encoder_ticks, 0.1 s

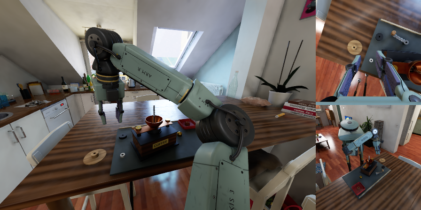R joints 22 124 -53 91 -60 107 40, 562 275 176, 17 21 -96, 74 -67 -1, 40. Torso joints 600. Base. Head 13 19. Camera 247 21 353, 92 21 -32, 22 -97 0
2296,3457,1445,3083,1362,3265,2500,40,600,0,0,2048,2195,2264

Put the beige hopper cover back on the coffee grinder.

2226,3425,1460,3125,1300,3227,2516,40,599,0,0,2048,2195,2264
